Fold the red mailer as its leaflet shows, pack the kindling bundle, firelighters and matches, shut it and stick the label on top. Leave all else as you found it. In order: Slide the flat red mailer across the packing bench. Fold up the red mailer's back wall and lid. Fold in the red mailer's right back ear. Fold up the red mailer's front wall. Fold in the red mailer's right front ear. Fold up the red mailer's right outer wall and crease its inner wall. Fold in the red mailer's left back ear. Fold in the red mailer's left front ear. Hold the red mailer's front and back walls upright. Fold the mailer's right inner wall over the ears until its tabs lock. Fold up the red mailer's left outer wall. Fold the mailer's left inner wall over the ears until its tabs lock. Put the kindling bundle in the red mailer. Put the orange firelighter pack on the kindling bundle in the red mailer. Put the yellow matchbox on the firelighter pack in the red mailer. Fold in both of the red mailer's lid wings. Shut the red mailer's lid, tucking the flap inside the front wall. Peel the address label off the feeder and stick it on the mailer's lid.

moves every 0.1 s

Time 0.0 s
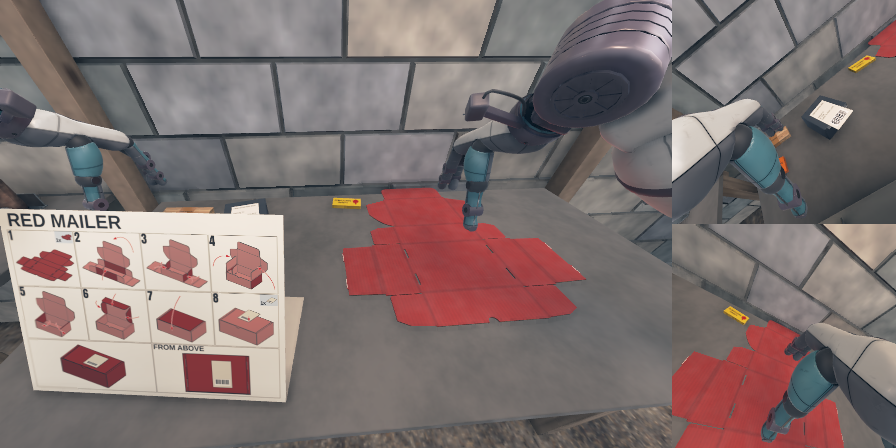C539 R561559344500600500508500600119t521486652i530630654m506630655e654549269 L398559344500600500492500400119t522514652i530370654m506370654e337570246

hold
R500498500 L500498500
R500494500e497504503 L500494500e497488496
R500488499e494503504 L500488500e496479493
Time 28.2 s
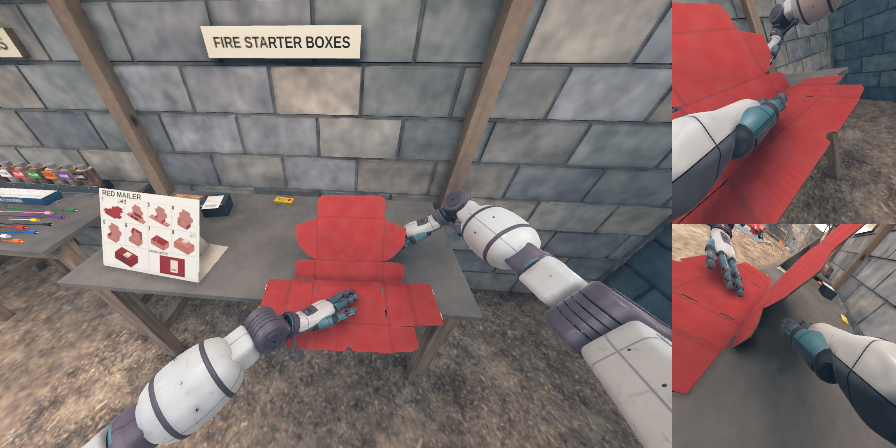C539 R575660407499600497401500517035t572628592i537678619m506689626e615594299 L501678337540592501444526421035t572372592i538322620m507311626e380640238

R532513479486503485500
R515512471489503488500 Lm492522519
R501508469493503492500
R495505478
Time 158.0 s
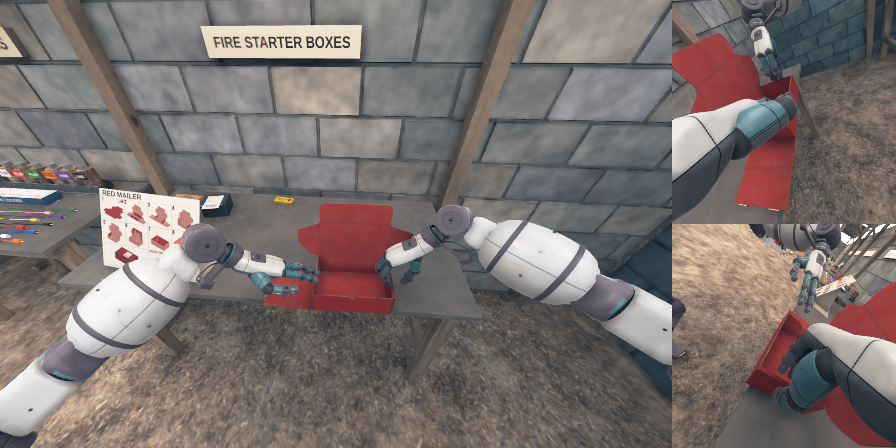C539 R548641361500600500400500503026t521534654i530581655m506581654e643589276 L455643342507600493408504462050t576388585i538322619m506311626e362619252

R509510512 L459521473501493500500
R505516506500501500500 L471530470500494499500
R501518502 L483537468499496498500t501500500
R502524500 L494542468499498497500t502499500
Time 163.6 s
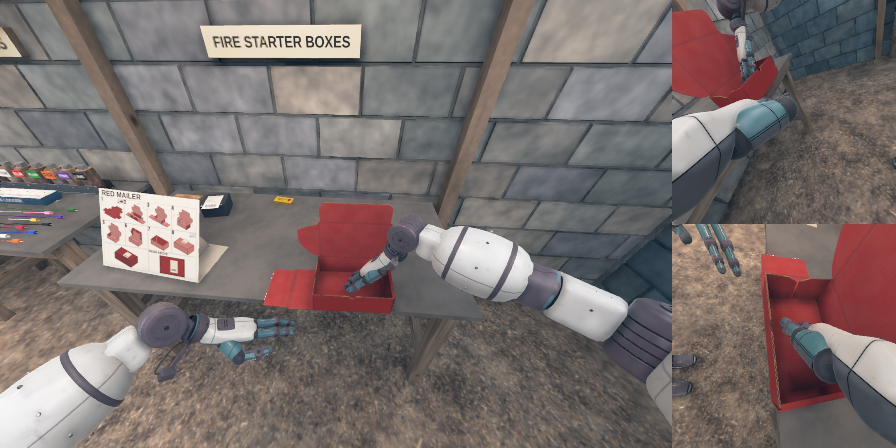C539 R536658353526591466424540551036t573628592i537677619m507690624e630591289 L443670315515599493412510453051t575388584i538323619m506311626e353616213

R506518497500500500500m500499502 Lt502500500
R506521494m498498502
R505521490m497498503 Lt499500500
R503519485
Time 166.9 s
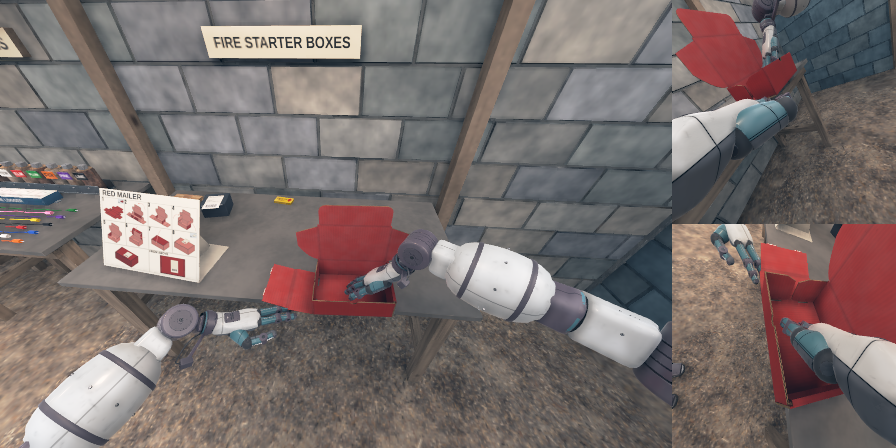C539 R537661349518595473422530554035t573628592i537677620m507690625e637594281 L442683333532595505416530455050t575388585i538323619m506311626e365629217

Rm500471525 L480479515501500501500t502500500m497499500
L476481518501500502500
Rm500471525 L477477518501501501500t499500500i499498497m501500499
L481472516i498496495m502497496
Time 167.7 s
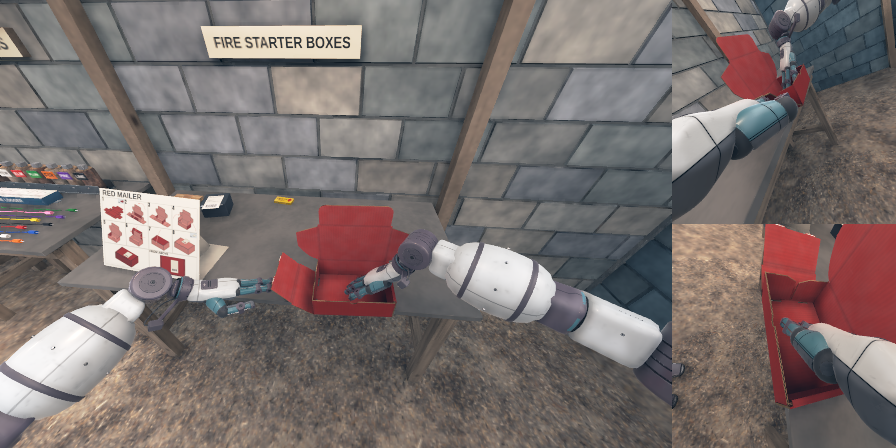C539 R537661349518595474421530554035t573628592i537677620m506690626e637594281 L430660344529595507413529460052t575388584i535320616m506310626e356619227

L529476510503505502500i504502502m500495494
Rm500472523 L531479510503505502500t498500500i505505505
L533487509502506502500i505506507
L536493509501507501500t497500499i500502503m500495493
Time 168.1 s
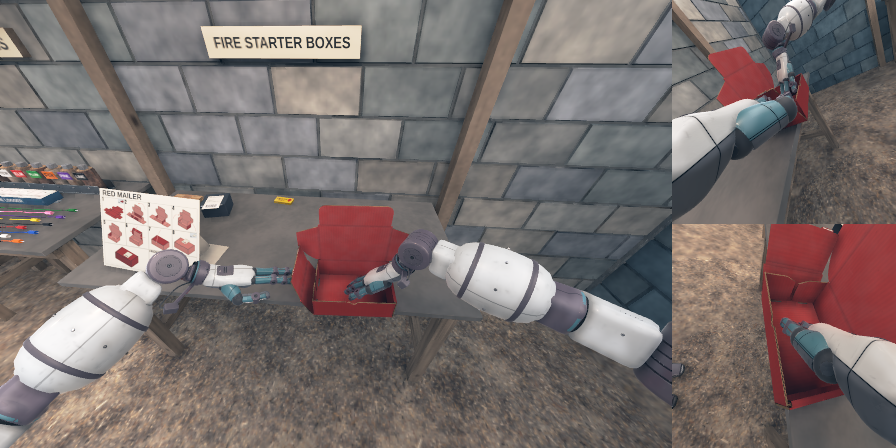C539 R537661349518595474421530554035t573628592i537677620m506689627e637594281 L442651348526596509409527468051t576387585i541325621m506307622e358620238

L538499509500507501500t500501500i497499499m501495493
Rm500473522 L538502509499507501500t502500500i497497497m501496493
Rm500474521 L536509509499506501500i498498498m501496494
L532517509500506501500t499500500m500497495
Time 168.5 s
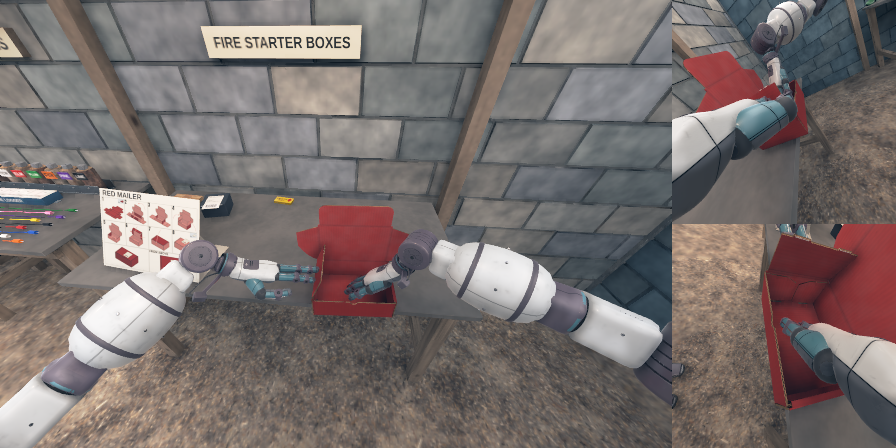C539 R537661349518595474421530554034t573628592i537677620m506689627e637593280 L456651351525597506406526477054t576388584i538323620m507304618e366624250

L525524507500505502500m499496493
Rm499475521 L518524505499504503500m498498497
L510517503t501500500m499501502
L502507501t502500500m500503505
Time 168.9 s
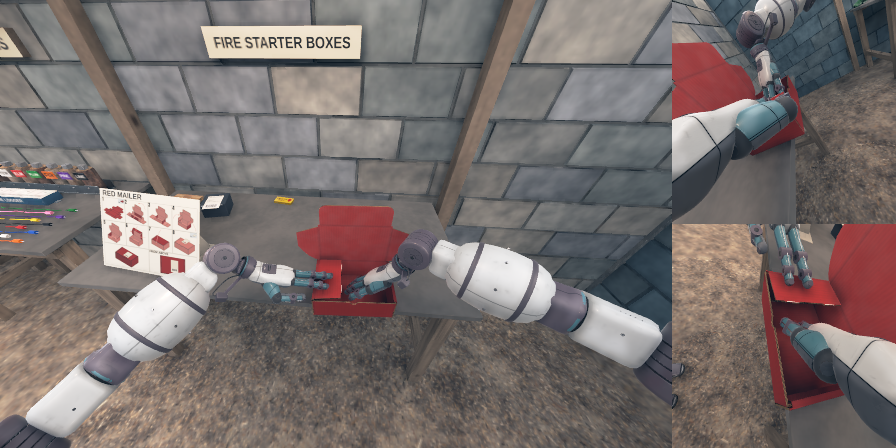C539 R537661349518595474421530554035t573628592i537677620m506689626e637594280 L466660353524597503404524483055t575388584i537322618m506302614e373629255

L489493499501498498500t503500501i500503503m501505507
L478483496501497495500i500504504m501504506
Rm499475521 L467482495502497492500t498500500i500505505m500501501
Rm499476521 L461484497502497491500t497500499i500501502m500496495
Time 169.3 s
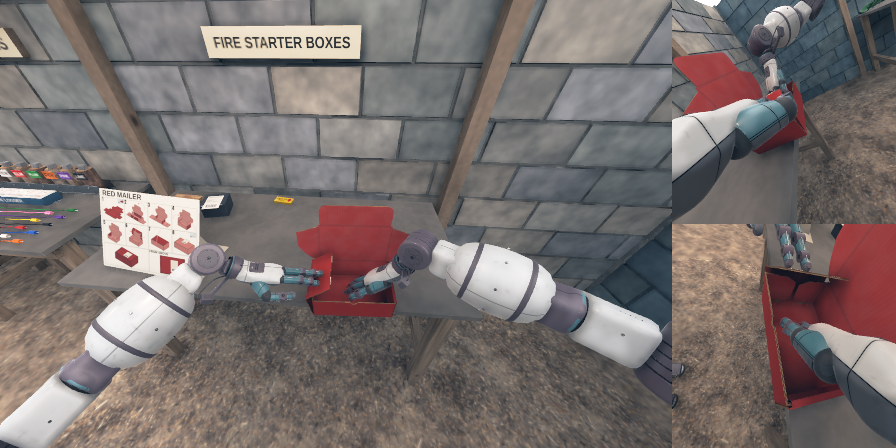C539 R537661349518595474421530554035t573628592i537677620m506689626e637594280 L458654352531595506407531481051t577388585i537325622m506307622e367626248

Rm500476521 L456487501502498489500t498500499i500498499m501495493
L456488505502500488500i500497497m501495493
L465485510502500488500t502500500m500499499
L478482514502500489500m500503504
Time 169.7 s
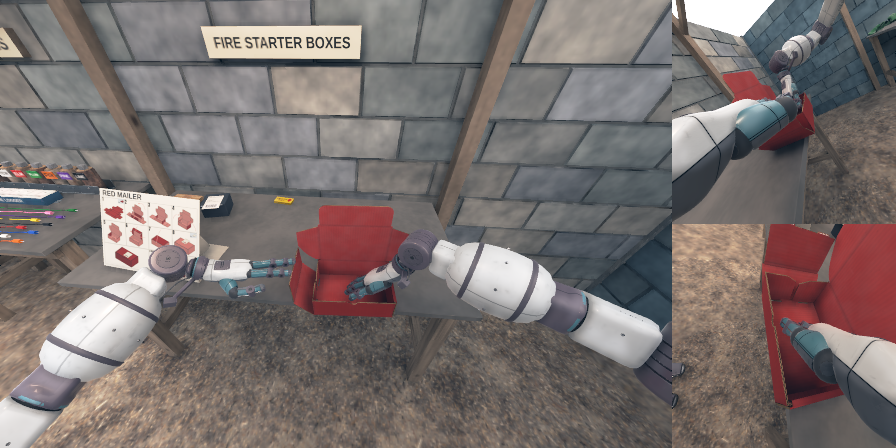C539 R537661349518595473421530554035t573628592i537677620m506690626e637594281 L441647353547588511414548481054t575388584i538323620m507303617e364625240

L489488511501500493500t499500500m500504505
Lm500504505
L500500502m500504505
Lt501500500
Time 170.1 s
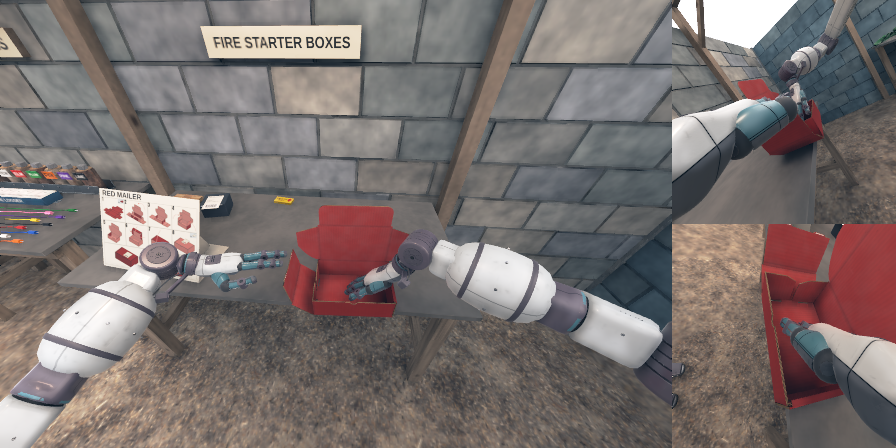C539 R537661349518595473421530554035t573628592i537677620m507690626e637594280 L439644356552584511418554481051t574388584i538323619m507308623e365626241

hold
Lt512507507i499506507m500504504
Lt524530527i496520520m499512512
Lt515562550i494531526m499528521
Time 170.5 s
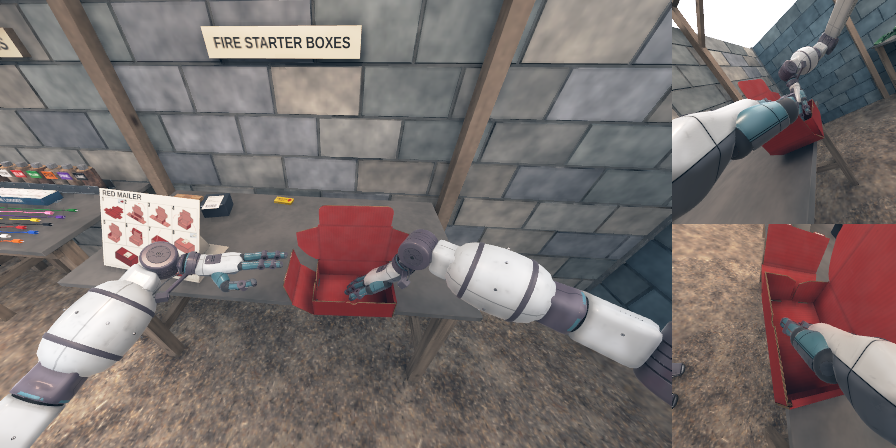C539 R537661349518595473421530554035t573628592i537677620m506690626e637593281 L439644356552585512417553481053t587395593i536329627m506314630e365626241

Lt478590560i494539526m499546523
Lt426596543m500540516
Lt429566520i498517508m500526508
Lt452530502i499506502m500514502
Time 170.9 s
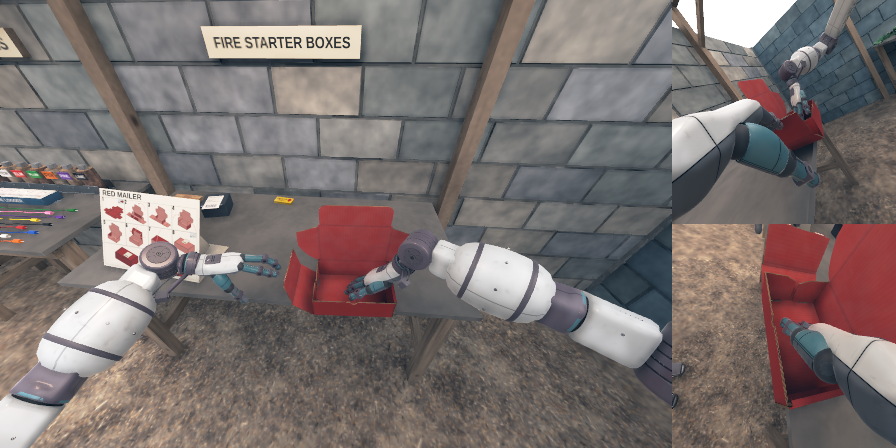C539 R537661349518595473421530554035t573628592i537677620m506690626e637593281 L439644356552585512417553481115t538500656i530368653m506361654e365626241

Rm499476521 Lt487514497
L502502500t495502499i500502501m500507500
L511507494500500499500t498497500i500505501m500507500
L521512489500500498500t498491500i500508501m500509500
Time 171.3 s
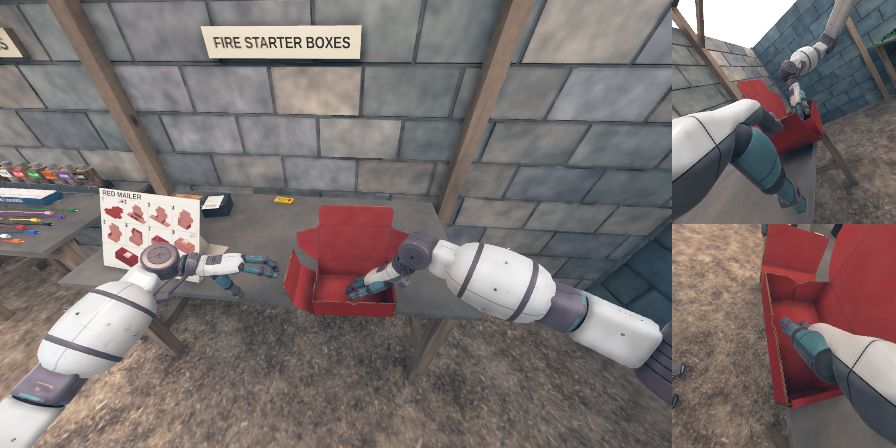C539 R537661349518595473421530554035t573628592i537677620m506690626e637593280 L440644355552584512418554481117t522509653i530372654m506372654e366627240

L526511492500500498500t499489500i500510501m500510500
L526504499501501498500t499489500i500510500m500511500
L526498502t499489500i500510500m500511500
L527495502500502499500t500489500i500511500m500511500
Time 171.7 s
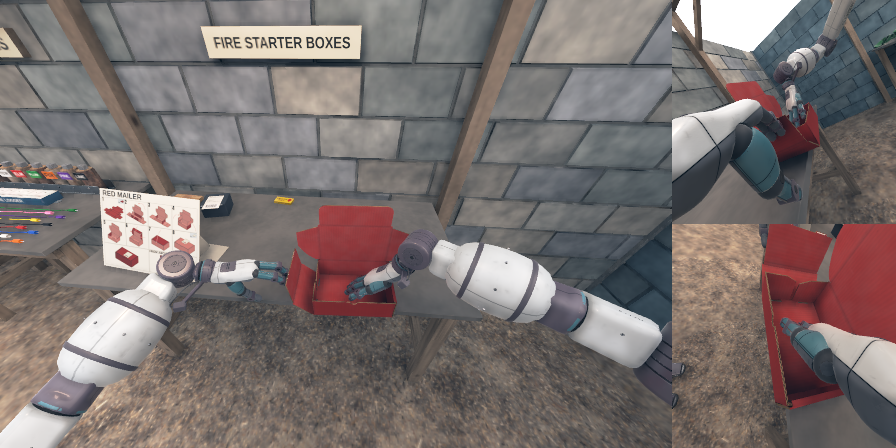C539 R537661349518595473421530554035t573628592i537677620m506690626e637594281 L450647353555583512419556483093t521497653i530384655m506383654e370631240

L526492502500502499500t500489500i500511500m500511500
L527493501500502498500t500489500i500511500m500511500
L527495502500502498500t500490500i500510500m500511500
L527497502500502498500t500492500i500510500m500511500
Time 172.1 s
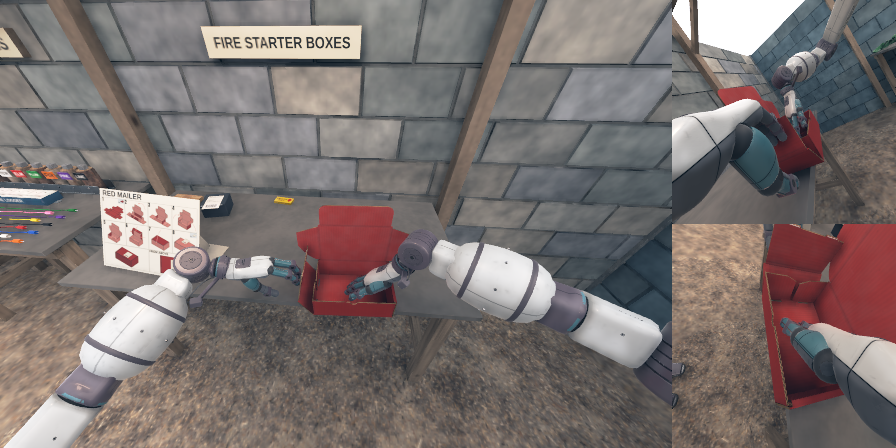C539 R537661349518595473421530554035t573628592i537677620m506690626e637594281 L461643353557582510420558485066t521484653i530398655m506397654e374634244

L528499502500503498500t500499500i500502500m500501500
L528502502500503498500t501489498i500508499m500504499
L527505503500504498500t502478496i500515498m500507499
L526507503500504498500t502474495i500518497m500510498
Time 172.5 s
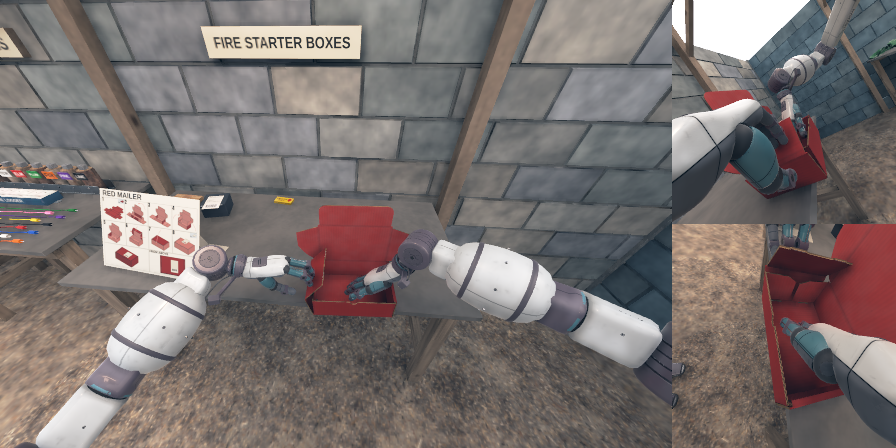C539 R537661349518595473421530554035t573628592i537677620m506690626e637594281 L474643354560580508421560489042t522470652i529410654m506405654e381637249

L522508503500504499500t501483497m500509499
L518508502500503499500t499516503i501489502m500497501
L515507502500503500500t498522504i501483503m500495502
L513508503500503502500i501481503
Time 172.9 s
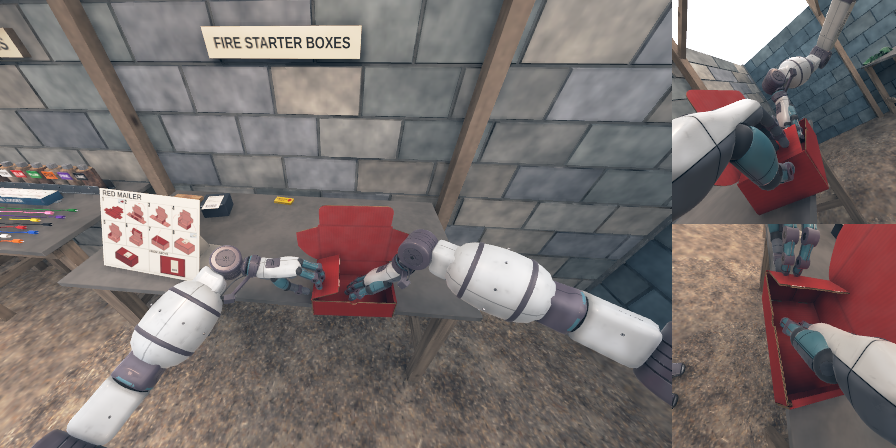C539 R537661349518595474421530554035t573628592i537677620m506690626e637594281 L482646354561579505421561493040t522470653i530410654m506408654e386639253

L513508503500504504500i500489501
L513509503500504506500i500499500
L514511504499504517500i499505499
L513512506499503529500
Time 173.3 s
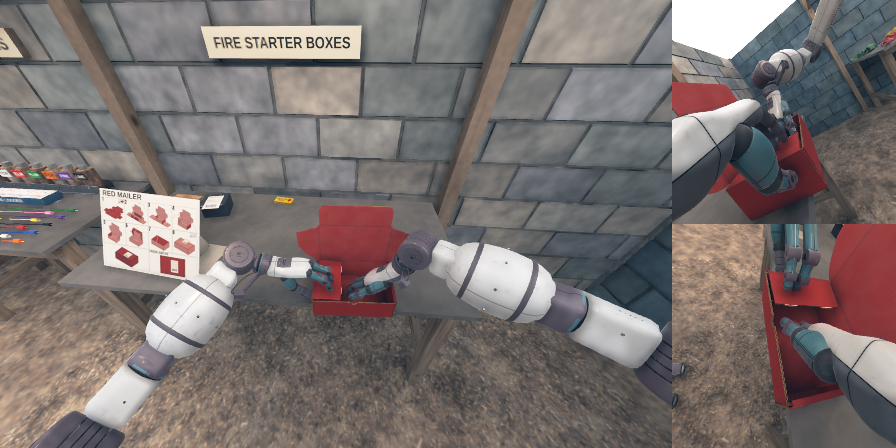C539 R537661349518595474421530554035t573628592i537677620m506690626e637594281 L487649354555583501417555497052t521477653i530402655m506407654e387637261

L511510505500502532500
L509510502500502529500t500499500i500502500
L507510501500502524500t500497500m500501500
Rm500476522 L505510501500502518500t501494500i500503500m500502500
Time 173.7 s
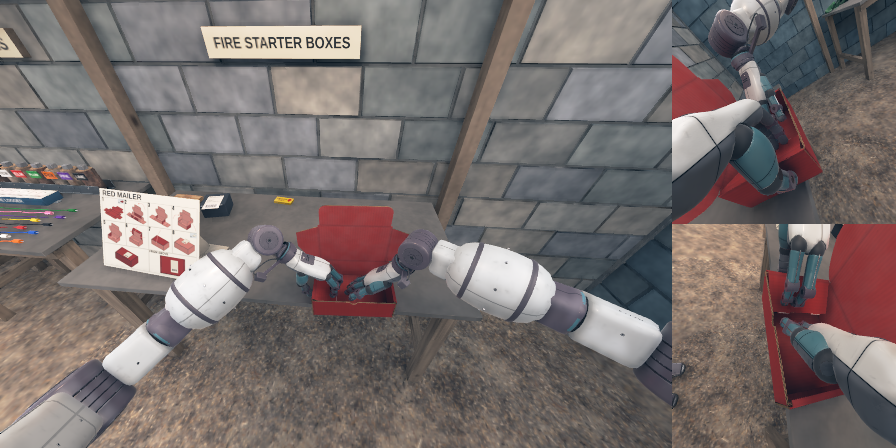C539 R537661349518595473421530554035t573628592i537677620m506690626e637594281 L489654355511599500401511501051t521478653i530407654m506406654e387628277

L503507501500502510500
Lm500503500
Rm500477521 L501502501500500500500t500496499m500502500
Lt500497500i500499500m500501500
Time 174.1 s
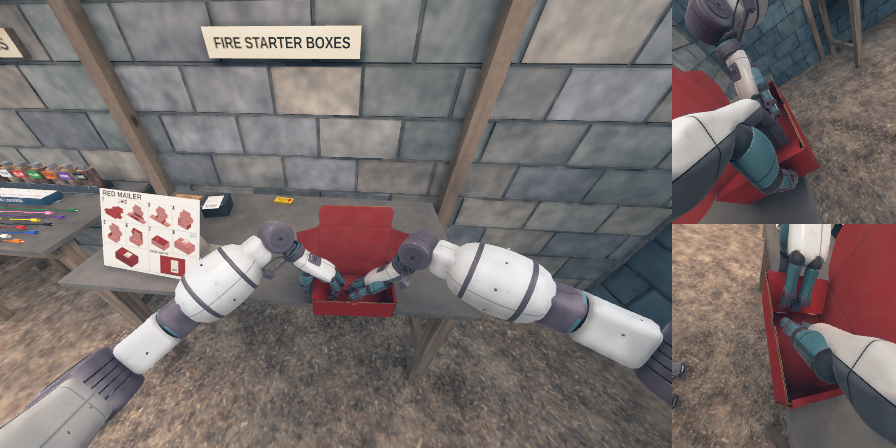C539 R537661349518595474421530554035t573628592i537677620m507690626e637594281 L489655355501600500400501503048t522477653i530408654m506408655e389626281

Rm499478520 L501503501t500495500i500501500
L501505500500500500500t500490498i500504499m500503499
L501507500500501501500t500489498i500505499
Rm499478520 L501508500499501501500t501487498i500506499m500505499
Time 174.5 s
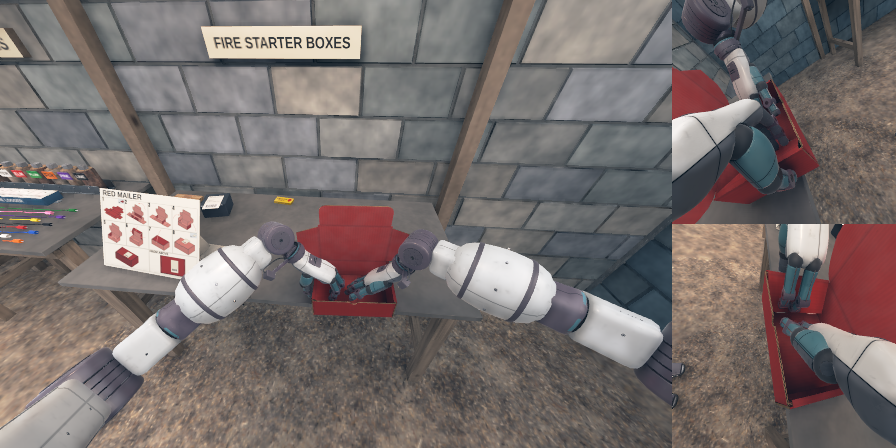C539 R537661349518595474421530554035t573628592i537677620m506690626e637594281 L489656355500600501400500503045t521475653i530410654m506409654e389626281

Rm500479519 L501509501t502487498
L500511501t502487498i500505499
L499511500t502485498i500505500m500503500
L499510500t501485498i500504500m500503500
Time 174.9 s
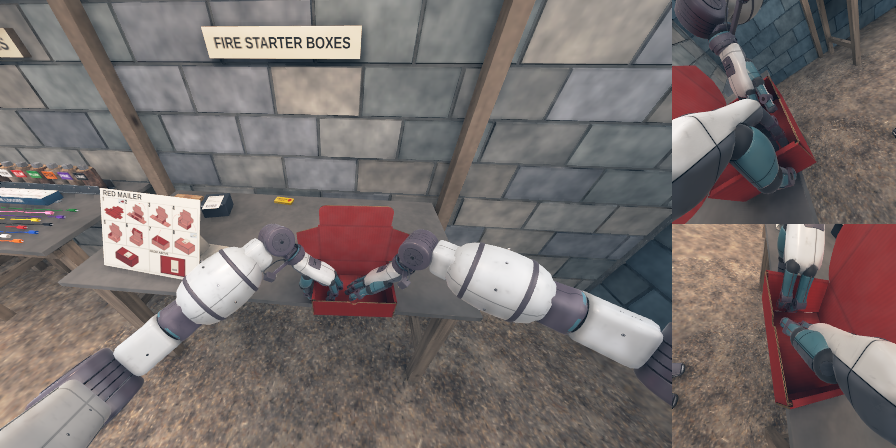C539 R537661349518595474421530554035t573628592i537677620m506690626e637594281 L488659355499600500400499503036t521471652i529415653m506413653e388627280

L499510501t501485498i500504500m500504500
L499510501t501484497i500506499m500504499
R504514496 L499509501t501484497i500507499m500504500
R501507497 L499507501t501484496i500507498m500504499
